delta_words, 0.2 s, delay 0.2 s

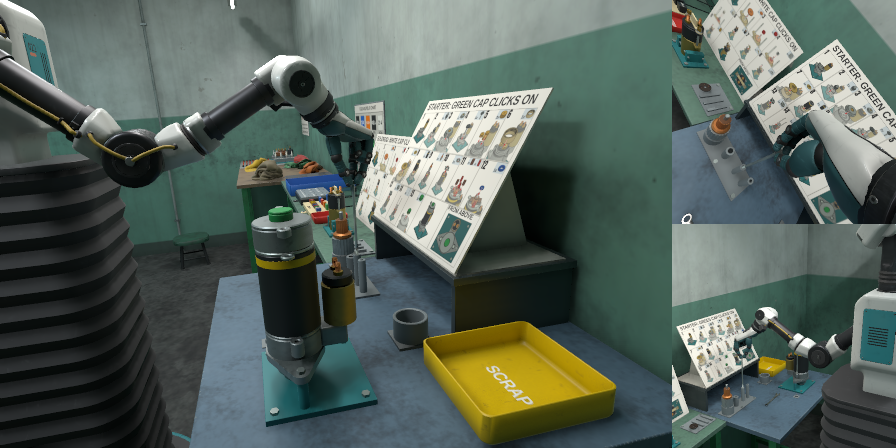R 23 125 826, 9 100 2, 75 -8 66, 0, tips 15 39 124, 25 53 126, 6 53 125, -10 43 56, -22 41 51. Base. Camera 361, -2 25 97, 100 7 0

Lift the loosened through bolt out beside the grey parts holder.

R left 1 down 49t501507498i498494497m500498499r500500500l501499500 B500500500
